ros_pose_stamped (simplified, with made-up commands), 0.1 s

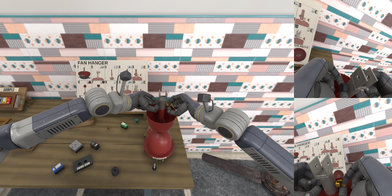R 539 -78 1028, 25 81 -53, 97 -17 20, 0, tips 17 39 105, 19 51 107, 6 45 63, -10 43 56, -22 42 51. L 532 -47 1039, -7 -88 -46, -99 0 14, 5, tips 17 -32 107, 18 -60 108, 6 -45 63, -10 -43 56, -22 -42 51. Base. Head 0 36. Camera 121 0 1379, 81 0 -59, 0 -100 0
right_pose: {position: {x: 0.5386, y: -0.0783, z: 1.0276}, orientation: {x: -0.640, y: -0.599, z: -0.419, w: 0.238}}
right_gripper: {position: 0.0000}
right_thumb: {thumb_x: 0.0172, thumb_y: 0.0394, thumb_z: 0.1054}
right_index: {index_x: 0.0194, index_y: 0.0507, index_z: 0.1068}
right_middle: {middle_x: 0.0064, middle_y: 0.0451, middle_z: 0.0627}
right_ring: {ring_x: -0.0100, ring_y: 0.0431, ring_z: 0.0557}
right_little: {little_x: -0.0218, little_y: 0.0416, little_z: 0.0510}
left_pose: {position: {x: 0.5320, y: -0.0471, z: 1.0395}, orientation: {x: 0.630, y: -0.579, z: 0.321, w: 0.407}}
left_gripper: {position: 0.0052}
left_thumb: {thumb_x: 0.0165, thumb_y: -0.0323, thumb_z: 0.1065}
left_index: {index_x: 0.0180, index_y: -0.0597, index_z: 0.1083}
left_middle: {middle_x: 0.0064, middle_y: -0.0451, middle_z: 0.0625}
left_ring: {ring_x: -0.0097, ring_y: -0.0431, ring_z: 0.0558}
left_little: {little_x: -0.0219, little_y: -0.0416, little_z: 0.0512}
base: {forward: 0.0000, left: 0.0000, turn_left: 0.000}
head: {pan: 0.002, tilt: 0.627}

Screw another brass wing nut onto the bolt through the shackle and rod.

right_pose: {position: {x: 0.5321, y: -0.0777, z: 1.0270}, orientation: {x: -0.693, y: -0.561, z: -0.323, w: 0.317}}
right_thumb: {thumb_x: 0.0203, thumb_y: 0.0531, thumb_z: 0.0981}
right_index: {index_x: 0.0223, index_y: 0.0382, index_z: 0.0982}
right_middle: {middle_x: 0.0064, middle_y: 0.0451, middle_z: 0.0626}
right_ring: {ring_x: -0.0101, ring_y: 0.0434, ring_z: 0.0555}
right_little: {little_x: -0.0214, little_y: 0.0416, little_z: 0.0510}
left_pose: {position: {x: 0.5334, y: -0.0484, z: 1.0399}, orientation: {x: 0.576, y: -0.630, z: 0.410, w: 0.322}}
left_gripper: {position: 0.0000}
left_thumb: {thumb_x: 0.0197, thumb_y: -0.0482, thumb_z: 0.0986}
left_index: {index_x: 0.0224, index_y: -0.0419, index_z: 0.0964}
left_middle: {middle_x: 0.0064, middle_y: -0.0451, middle_z: 0.0624}
left_ring: {ring_x: -0.0098, ring_y: -0.0433, ring_z: 0.0556}
left_little: {little_x: -0.0216, little_y: -0.0416, little_z: 0.0512}
base: {forward: 0.0000, left: 0.0002, turn_left: 0.000}
